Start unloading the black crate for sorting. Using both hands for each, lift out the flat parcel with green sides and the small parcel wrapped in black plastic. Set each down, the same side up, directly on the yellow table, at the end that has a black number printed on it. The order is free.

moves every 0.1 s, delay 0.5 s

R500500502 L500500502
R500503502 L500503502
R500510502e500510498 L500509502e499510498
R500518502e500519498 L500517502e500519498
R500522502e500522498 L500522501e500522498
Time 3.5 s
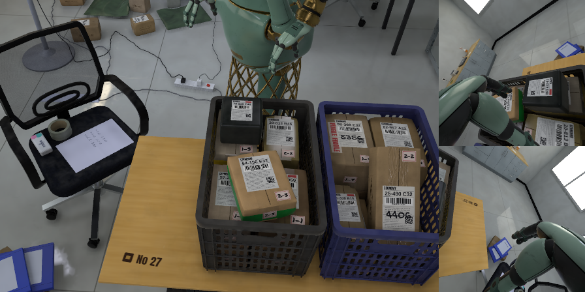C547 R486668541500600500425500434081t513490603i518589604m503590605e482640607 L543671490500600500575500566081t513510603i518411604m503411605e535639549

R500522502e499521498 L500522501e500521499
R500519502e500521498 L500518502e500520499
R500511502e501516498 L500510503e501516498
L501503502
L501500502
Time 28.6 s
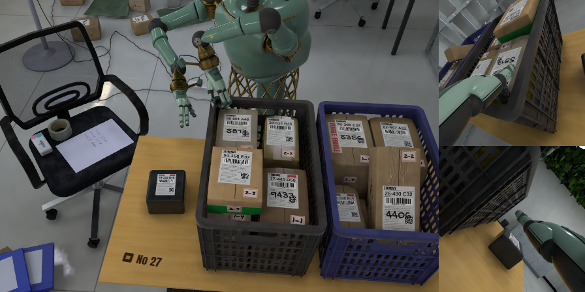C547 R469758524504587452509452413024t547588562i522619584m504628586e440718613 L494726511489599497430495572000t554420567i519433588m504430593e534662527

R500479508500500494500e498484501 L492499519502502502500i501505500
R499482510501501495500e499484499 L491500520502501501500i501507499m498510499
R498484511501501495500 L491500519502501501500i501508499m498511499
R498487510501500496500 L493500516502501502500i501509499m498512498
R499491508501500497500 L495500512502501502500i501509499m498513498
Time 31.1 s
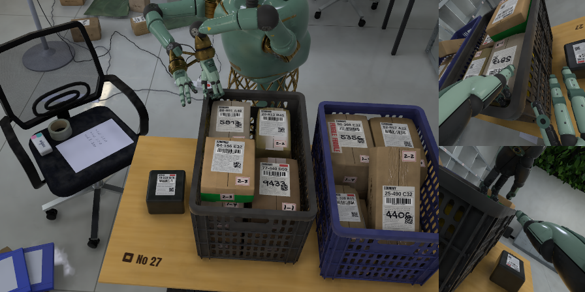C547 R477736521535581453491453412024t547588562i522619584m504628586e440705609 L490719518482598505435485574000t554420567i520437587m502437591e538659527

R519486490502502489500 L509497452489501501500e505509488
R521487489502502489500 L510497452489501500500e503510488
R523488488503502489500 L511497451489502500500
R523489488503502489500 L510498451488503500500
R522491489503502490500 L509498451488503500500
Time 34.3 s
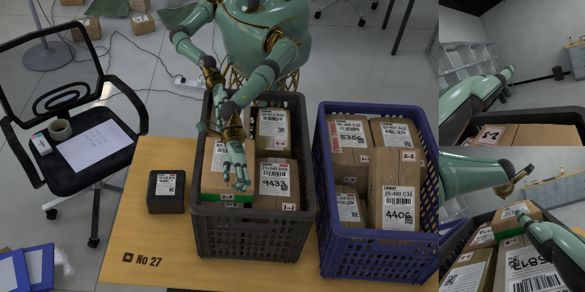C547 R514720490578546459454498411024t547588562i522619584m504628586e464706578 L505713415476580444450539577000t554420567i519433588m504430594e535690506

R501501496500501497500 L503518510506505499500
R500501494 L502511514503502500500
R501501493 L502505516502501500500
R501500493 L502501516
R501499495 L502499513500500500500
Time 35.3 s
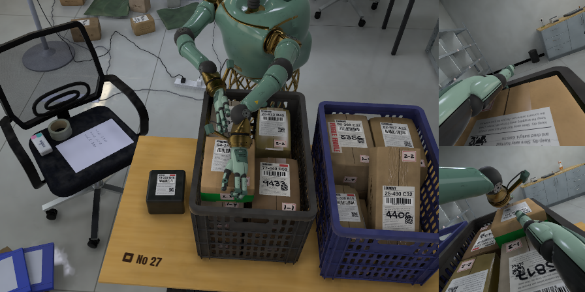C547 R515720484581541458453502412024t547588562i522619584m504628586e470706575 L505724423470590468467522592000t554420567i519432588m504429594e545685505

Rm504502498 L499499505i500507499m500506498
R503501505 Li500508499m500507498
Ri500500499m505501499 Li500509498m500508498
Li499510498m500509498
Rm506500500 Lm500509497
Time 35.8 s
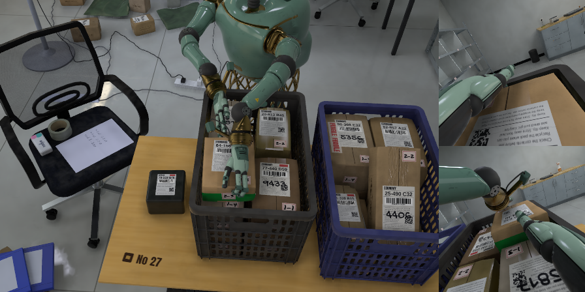C547 R515719482580541456452501412023t547588562i522619584m501628587e473706574 L506724424470590468466521592000t554420567i520428589m504425594e545685505

Ri500500499m507500500 Li499511497m500509497
R507499508i501503496 L498498508m500510497e500503498
R509497509m508500500 L499496509i499511497
R509492510m508500500 L499492510i499512497m500511497
R509487511 L498488510i499513496
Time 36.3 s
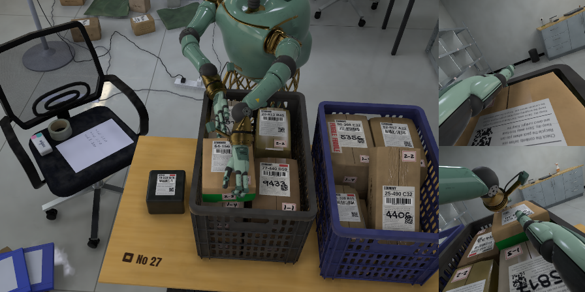C547 R514719481580541455451501413023t547588562i522617586m501630585e473706574 L506724423470590468466521592000t554420567i520428589m504426594e545685505

R508483511i500503496m512499501 L497485510
R507482511m513499502 L496484510i500513496m500511496
R506483511m515498503 L496484509i500514495
R505485510m516496504 L496484509m500511496
R506492509m516496505 Li499513495
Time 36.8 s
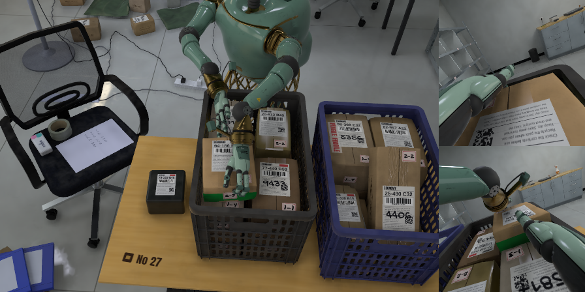C547 R515717481578543455450499413024t547588562i522617585m496630583e472703574 L506722424470590469466521592000t554420567i519429589m504427594e548684505

Rm517495506 L497495507i499513494
Rm516494507 L497497507i499513494
Rm513490511
Rm510488514 Li500513495m501508498
Rm509484519 Lm501507498
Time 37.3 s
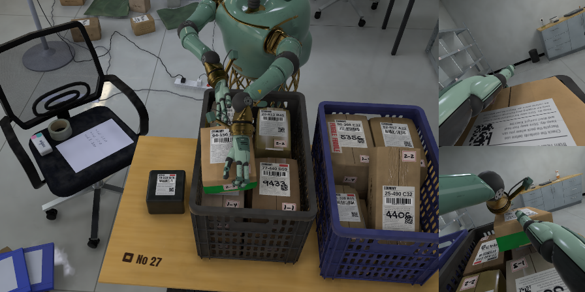C547 R515708482577544454450496413026t547588562i522618585m499633580e472698575 L506715425470590469466521592000t554420567i520431589m504429593e547682506

R507501508505497492500m508482521
Rm506481522 Lm501506498
Rm500481521 Li499514495
Rm497482520
Rm495485514 Li499514494m500507497
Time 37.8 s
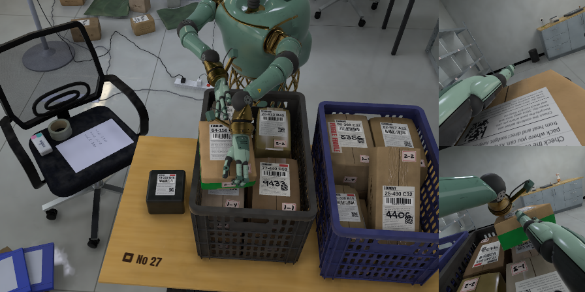C547 R515708482577545454451494413028t547588562i522618584m511638572e472698575 L506716425470590469466520592000t554420567i519432588m504431593e547682506

Rm498494505
R504502508m502504497
Ri502502497m501506496
Ri503503496m500508494 Lm499506497
Rm500510493 Li499510495
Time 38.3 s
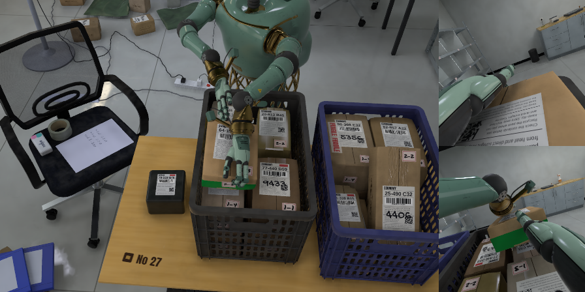C547 R516708482577544454451494413016t547588562i522618584m510613599e472698575 L505716425470590469467520592000t554420567i520434588m505430594e547682506

R503498508i504502496m499511492 L498492508m499505497
R500488511i504502496m498513490 L496483511i500509496
R494479517502497500500i504502495m498514489 L491475518
R486476526503497500500i502501498m498515487 L483472527i500508497
R478478533503498501500i499501498m501515486 L477476536m500504498
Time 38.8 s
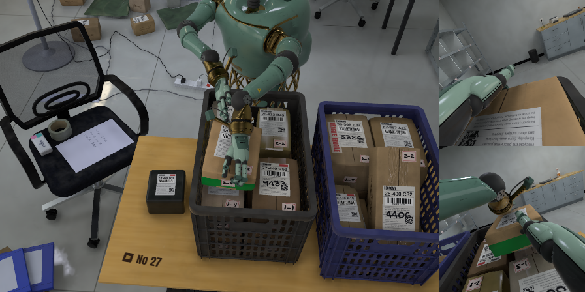C547 R516708483579541455451499413016t547587562i520619583m508613598e472699575 L505715425470590469467521592000t554420567i519434587m504430593e547681506

R473484538502498501500i499500500m503513487e471499520 L472483542i499507497
R472490540502497501500m505510489 L471489545499499500500i499506498
R472495540503497501500i499500501m508507492 L471493545m500503499e486490511
R474497540502497501500m510504494 L471496545m500502500e484493510
R476499539502497501500m510503496 L471499544i500505499m500501500
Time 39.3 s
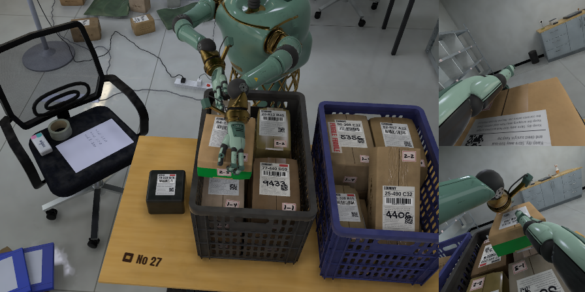C547 R510699490579542456450503413020t547587562i524620581m498620594e462692581 L500706432470590469466521592000t554420567i520435587m504431592e545674510

R476500539502497501500i500499500m515501499 L471500545i500504499m500500501
R476501540502497501500m516500500 L471501545500501500500m500499501
R476501540501497501500m516499501 L470501546i500504499
R477502540501497501500m512499501 L470502546500502500500e473502516
R478504540501497501500m512498500 L471504546m500500499e473505516
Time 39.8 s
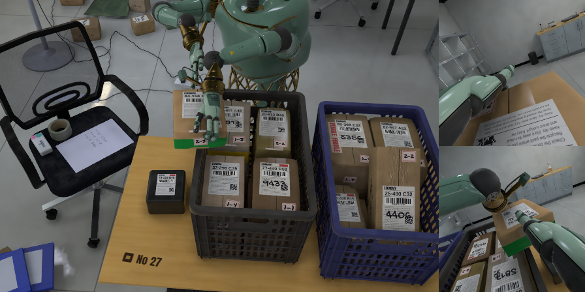C547 R493694511578545456448507415027t547588562i522621581m494633580e446692599 L484702454471590467465522591000t554420567i519435587m504433592e540667517

R479507539501497501500m512498500 L472506545500502500500e472506518
R480511538500498501500m512497501 L472509544500502500500e471508519
R482516536500498501500m511497501 L473515542500503500500i500507497
R484523532501498501500m509497501 L475523539500503500500m500502500
R487531526502498501500m508499497 L479531534500503500500
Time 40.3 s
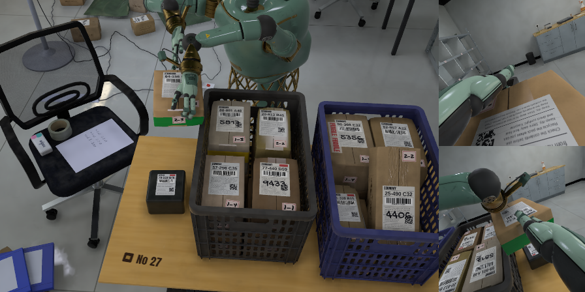C547 R478695533577547456446509416026t547588562i522620581m502632582e438696622 L468703477470590468467522592000t554420567i519432589m504430593e528665526

R491538519503499501500m507501495 L484538527
R496543512503499501500m507501494 L488544520501502500500i500509496
R499546507503498501500m506500495 L492547515m501504499e481528503
R500548503m506500497 L495548511500502501500
R502548501502498502500m505501499 L497549509i499509497
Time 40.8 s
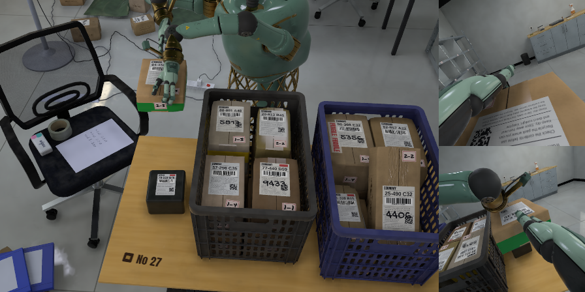C547 R465704553575548454443510418024t547588562i522620581m506628587e440703646 L454712497469590468470522593000t554420567i520431589m504428593e515670535

R503548500503498502500m505501500 L498549508m500503499
R503549499m505501501e499519493 L499549507e487540500
R503549498502497501500e499521491 L499549506e489547498
R504547498m508500502 L500548505500500500500m499502500e491547502
R504544498m509500502 L501545506
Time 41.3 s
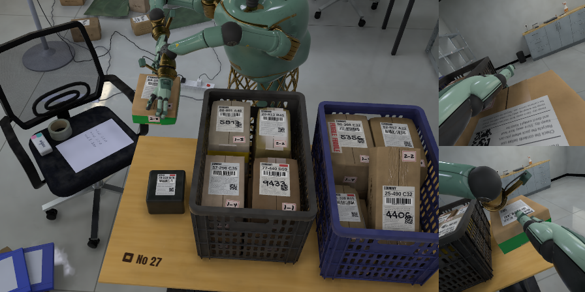C547 R461728560573550454440514421024t547588562i522620581m505628581e443709654 L448737504468590470472522594000t554420567i520432588m505429593e507683537

R504539499501496502500m510499503 L502539507500499500500e497544510
R505531499 L502532506e499541511
R505523497m511499502 L502525505m500502499
R505517497m512499502 L502518505
R505512497m512498502 L503514505
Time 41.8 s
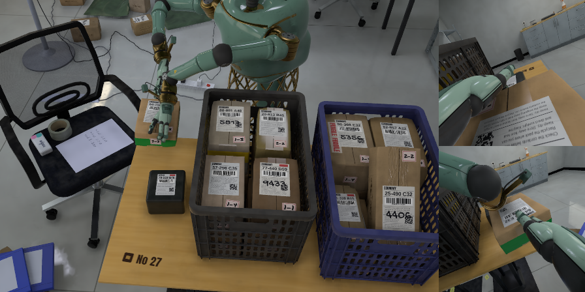C547 R459755560573552455440517422025t547588562i522620581m501630582e444718652 L446764505468590470472522594000t554420567i519432588m504430593e502704537

R506508496m513497503 L503510505
R506505496m512499501 L503505505
Rm513498501
Rm512499500 Li500508498
Rm512499500
